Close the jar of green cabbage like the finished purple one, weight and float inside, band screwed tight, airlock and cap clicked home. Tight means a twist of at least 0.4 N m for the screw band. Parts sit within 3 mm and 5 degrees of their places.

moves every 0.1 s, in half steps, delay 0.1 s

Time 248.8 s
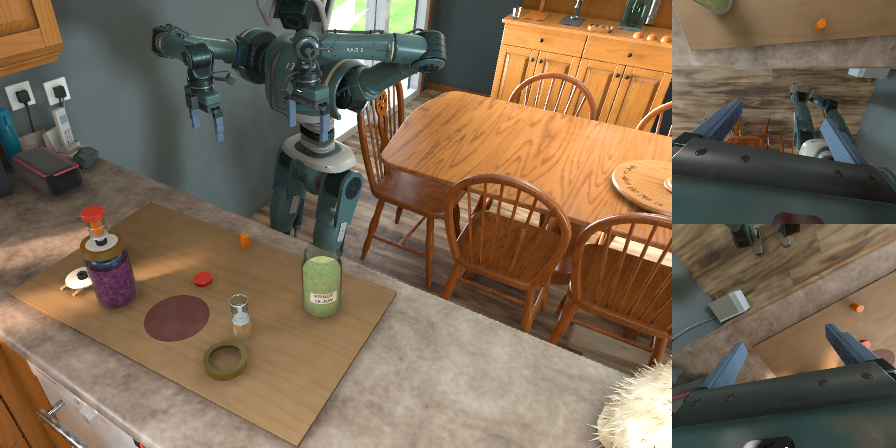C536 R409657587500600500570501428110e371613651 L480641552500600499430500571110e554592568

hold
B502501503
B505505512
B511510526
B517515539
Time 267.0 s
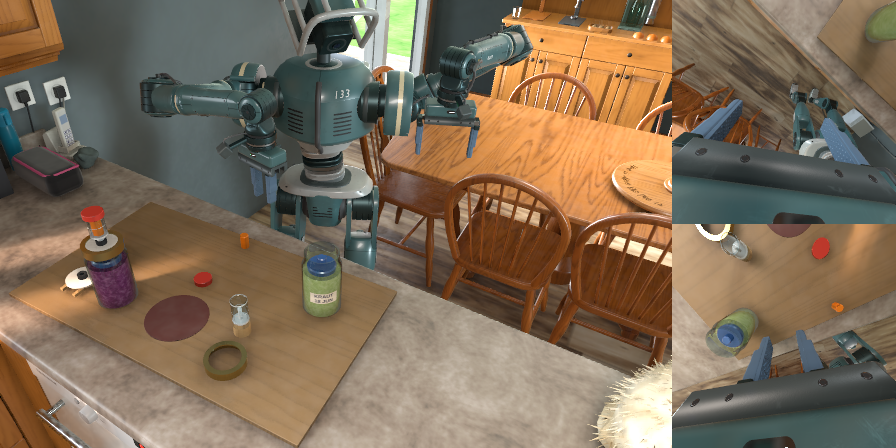C536 R453654502500600499435501576034e391612543 L563641525500600500401500511110e611592583

R390486537502566500500
R388492535502566500500e424502574
R389498529502564500500e432506575
R386502525502564500500e438514574
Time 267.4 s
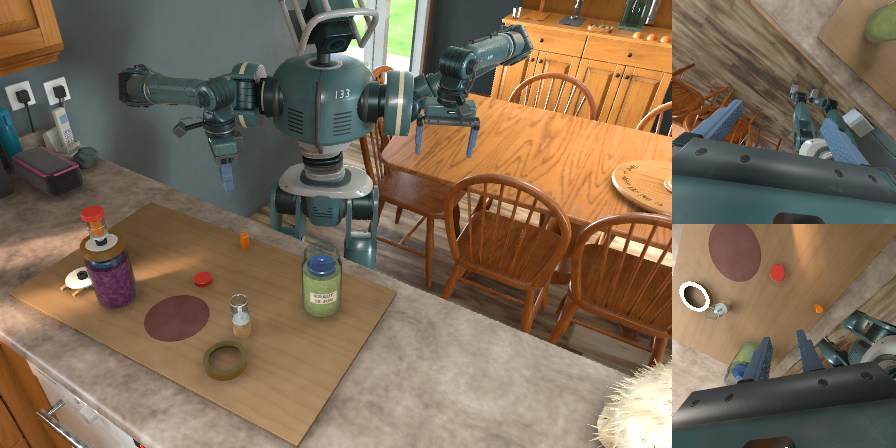C536 R433652509500600499472501596034e378612554 L563641525500600500401500511110e611592583

R385508520502562500500e447520570
R384512514500562500500
R386520510500562500500
R388524504502556500500
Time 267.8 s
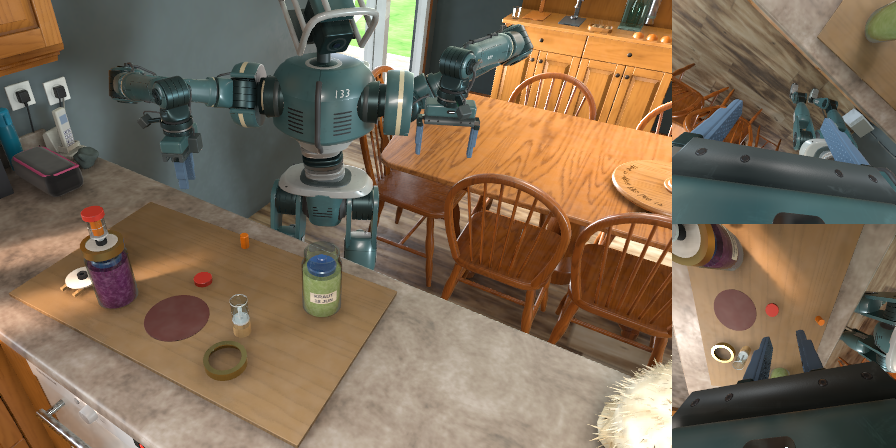C536 R409654512501600499517501599034e366616569 L563641525500600500401500511110e611592583

R388530501502544502500
R389536497500530502500
R392540493500518502500
R395544487
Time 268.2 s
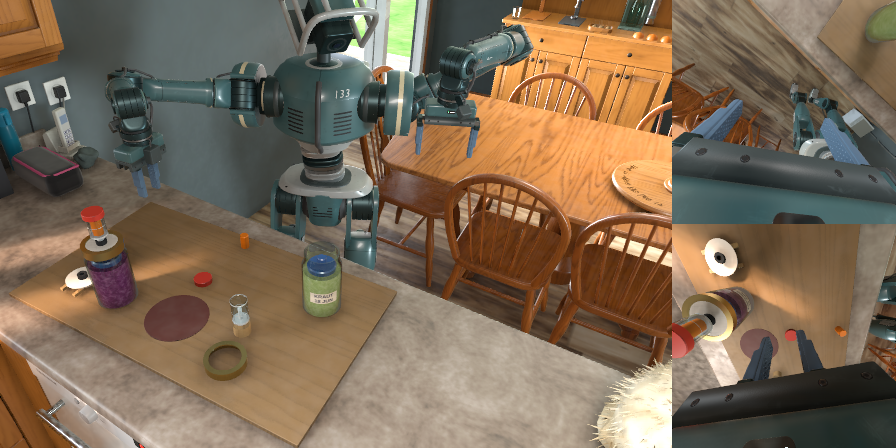C536 R386660512501600500544500590034e360622580 L563641525500600500401500511110e611592583

R395550484
R400556480500500502500e497510504
R404560479
R409564474
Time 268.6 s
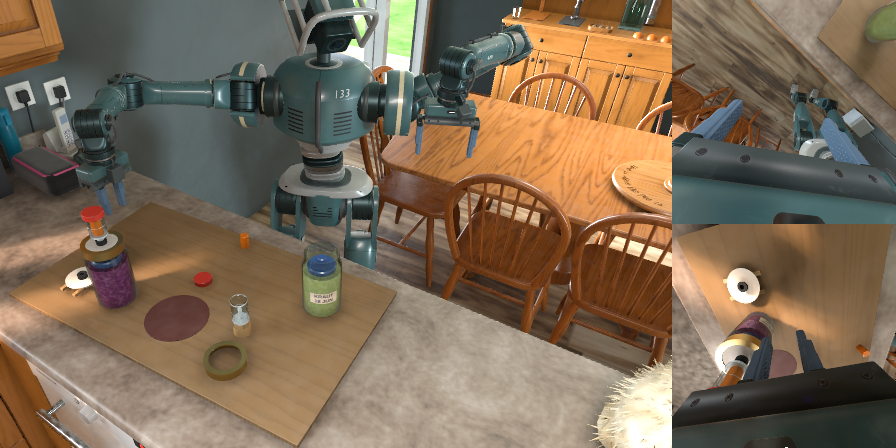C536 R362672508500600500546500589034e359626582 L563641525500600499401500511110e611592583

R413572473
R422578470
R428584469
R440590471
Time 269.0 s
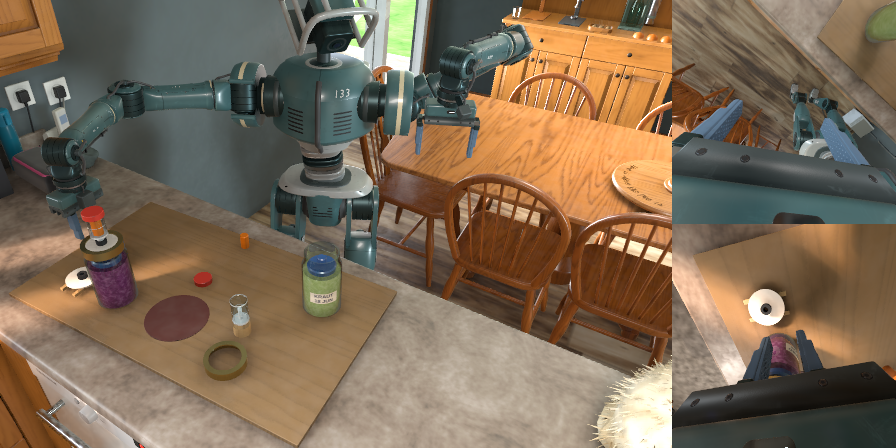C536 R347686503500600500546500589034e360629577 L563641525500600499401500511110e611592583

R452594475
R469582480
R486566487
R497536493
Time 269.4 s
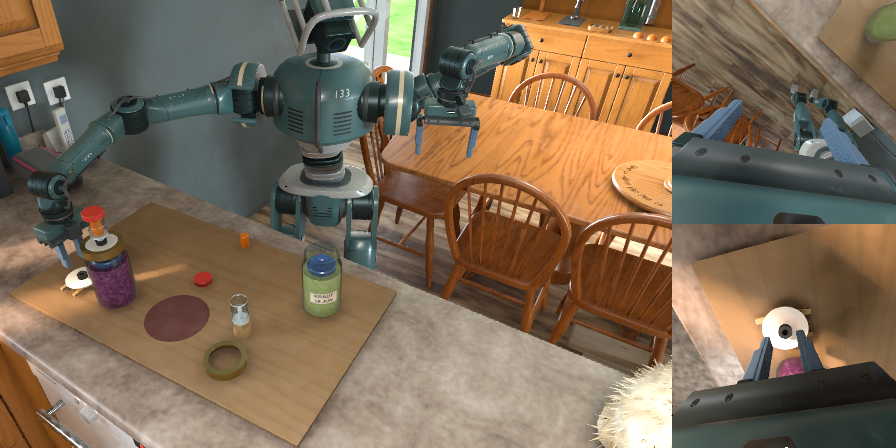C536 R338704498500600500546500589034e364636568 L563641525500600499401500511110e611592583

hold
hold
hold
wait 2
R508514499500500500509
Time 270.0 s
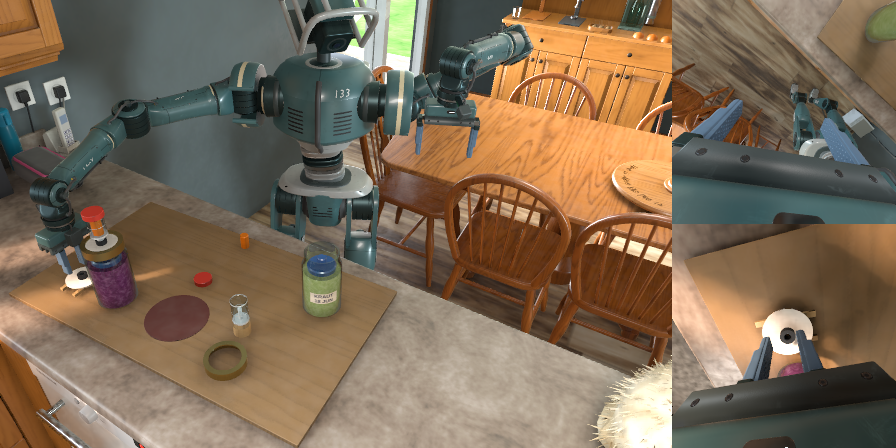C536 R338707498500600500546500589034e365638567 L563641525500600500401500511110e611592583

R516526499
R514528498
R506522499
R500520500
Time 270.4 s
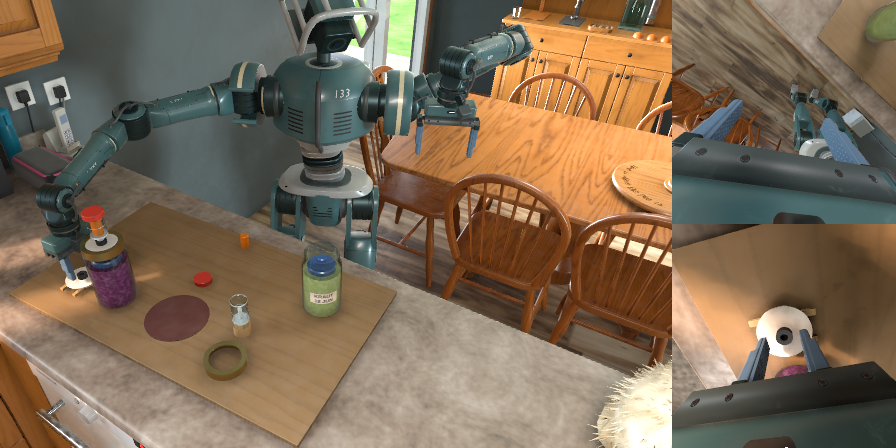C536 R341711497500600500546500589043e365639567 L563641525500600500401500511110e611592583

R500516500
R502510500
hold
hold
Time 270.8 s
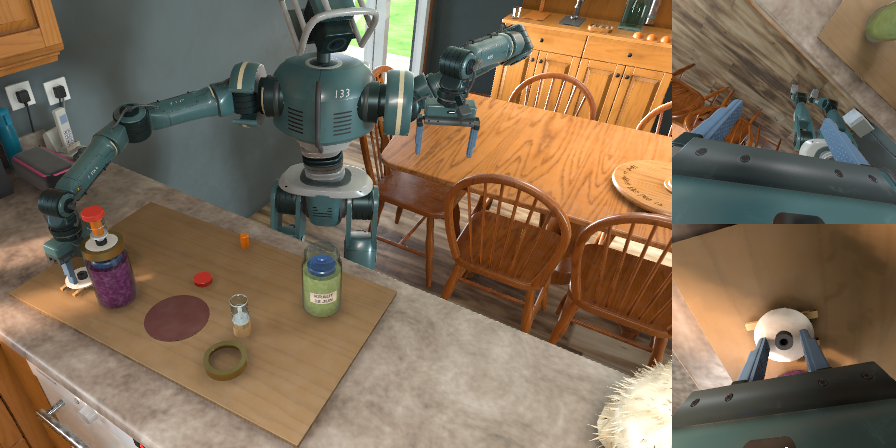C536 R341714497500600500546500589043e365641566 L563641525500600500401500511110e611592583

hold
R498500500500500500476
hold
hold
hold
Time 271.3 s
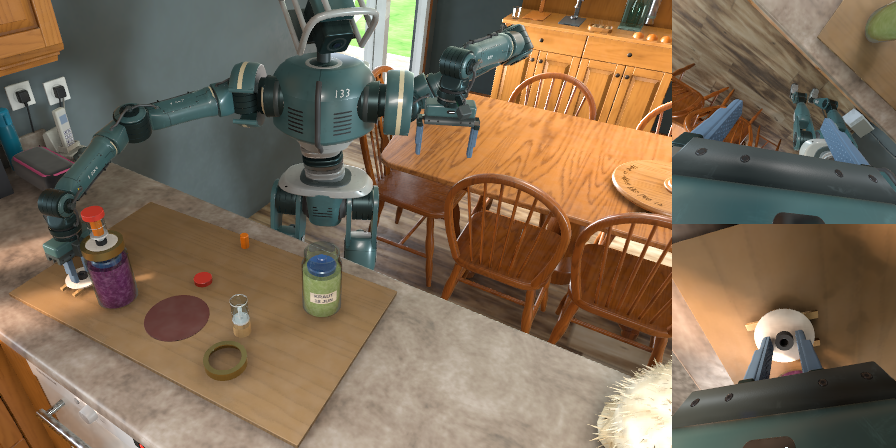C536 R340714497500600500546500589028e365641566 L563641525500600500401500511110e611592583

hold
hold
R502488500500500500495
R502464500
R504434503500494500500
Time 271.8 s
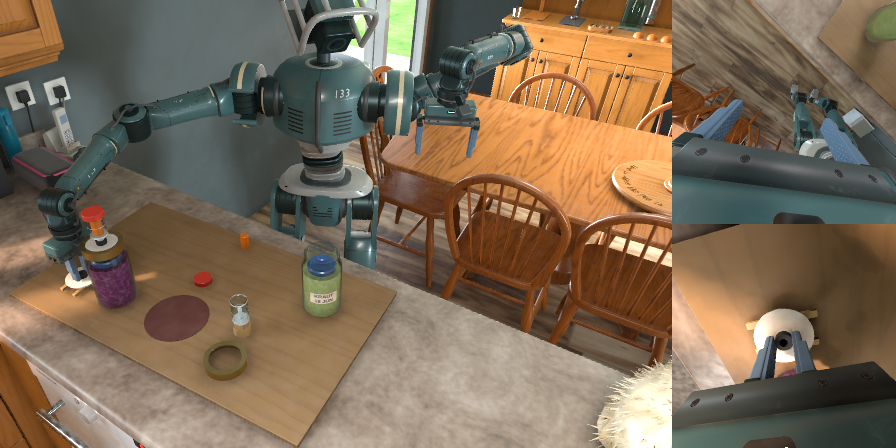C536 R341712497500600500546500589023e365641566 L563641525500600500401500511110e611592583

R509408506500488500500
R517394509502478500500e490452523
R527390511502466500500
R536394514502456498500
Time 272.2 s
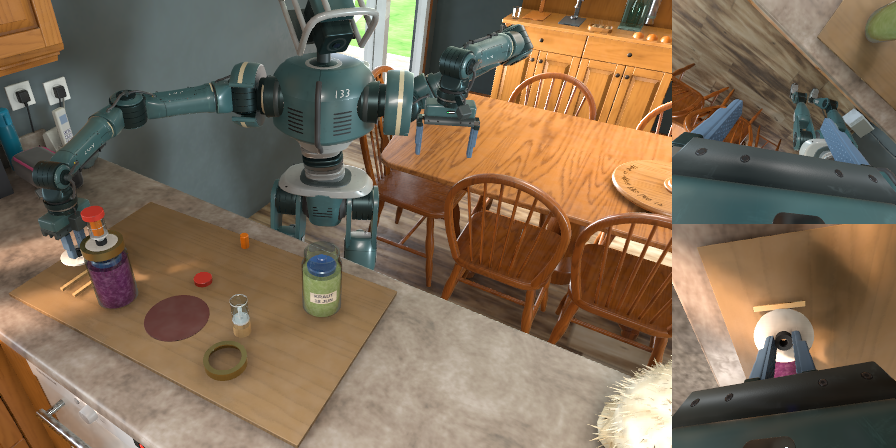C536 R343693499500600500535500594023e363633571 L563641525500600500401500511110e611592583

R543398520500448498500
R551400521500444498500
R559404523500442500500
R567410522502442500500
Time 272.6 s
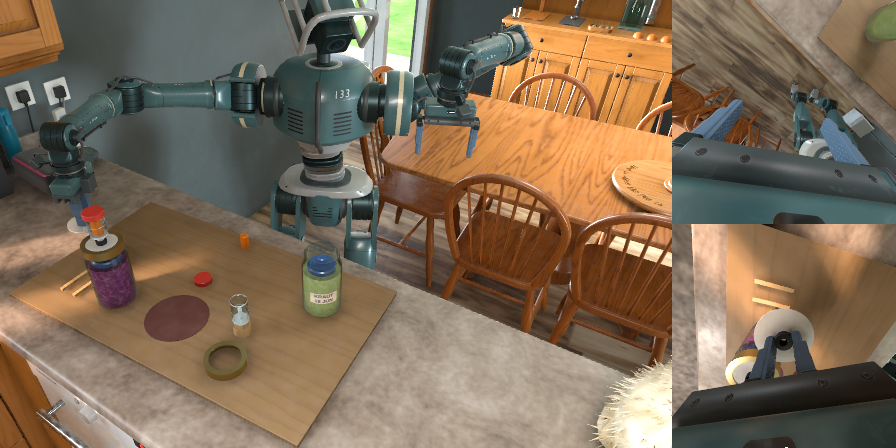C536 R352672503500600500498500600023e361626577 L563641525500600500401501511110e611592583

R573416523502442498500
R582422521500442498500
R588428520500444498500
R592432518500444498500
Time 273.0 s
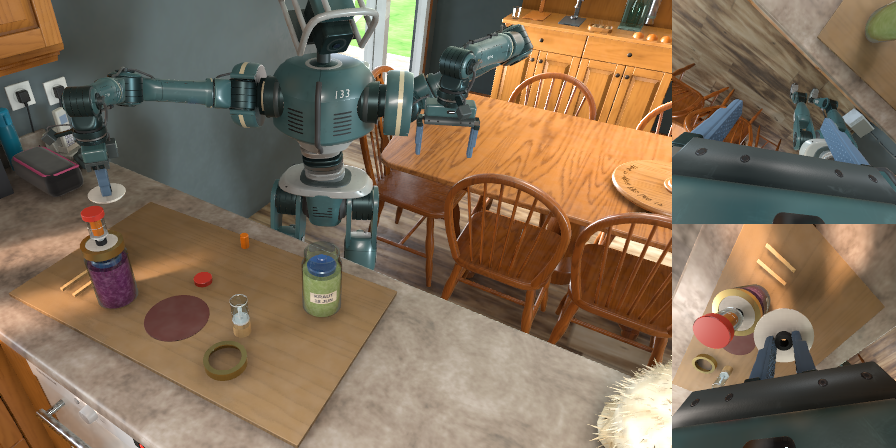C536 R368655508500600500458500591023e360622580 L563641525500600500401501511110e611592583

R597438515500442498500e510472488
R601446512500442500500e516466478
R604454508500444500500e521460473
R607460505500444498500e526458468
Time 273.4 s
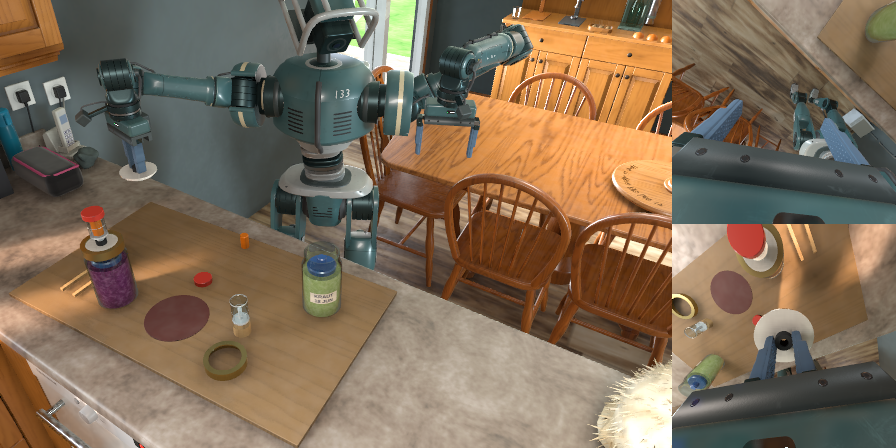C536 R388643512499600500425500566023e363617577 L563641525500600500401501511110e611592583

R609466501500444498500e530454469
R612474497500444498500e537452464
R613482494500450500500e543458455
R614488488500460500500e546468447
